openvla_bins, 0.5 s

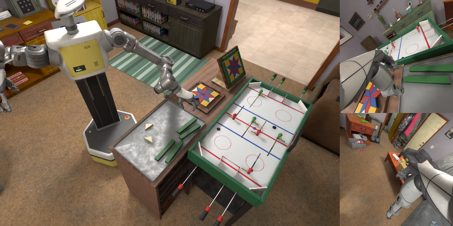R -734 -62 947, 0 63 77, 5 77 -63, 104, tips 9 -10 133, 25 112 135, 7 113 135, -11 113 131. L 120 -32 1321, 15 65 74, -95 -10 28, 58, tips 13 -14 134, 26 -88 135, 6 -88 136, -11 -43 72. Base. Camera 1129, 0 -64 -77

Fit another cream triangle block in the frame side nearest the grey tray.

128 128 128 128 128 128 255 128 128 128 128 128 128 128 128 128 128 128 128 60 178 112 126 175 175 142 128 128 128 128 128 128 128 128 128 128 128 128 128 128 128
